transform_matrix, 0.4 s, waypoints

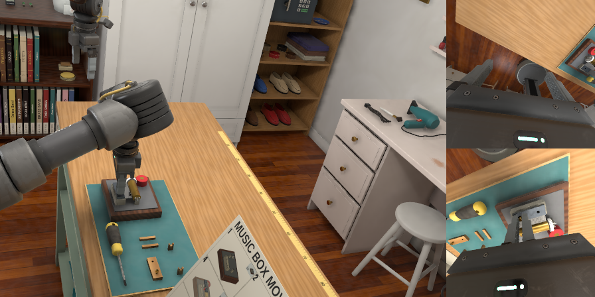R 510 -62 83, 0 0 -100, 34 94 0, 8. L 546 319 278, 0 0 -100, 0 -100 0, 110. Base. Camera -24 -1012 910, 59 63 -51, 79 -58 20
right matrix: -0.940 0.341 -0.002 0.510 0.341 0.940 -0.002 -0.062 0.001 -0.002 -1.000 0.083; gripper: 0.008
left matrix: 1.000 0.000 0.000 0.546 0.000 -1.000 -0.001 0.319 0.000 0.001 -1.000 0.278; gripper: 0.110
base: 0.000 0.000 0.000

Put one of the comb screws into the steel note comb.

right matrix: -0.627 0.779 -0.003 0.510 0.779 0.627 0.000 -0.062 0.002 -0.002 -1.000 0.079; gripper: 0.000
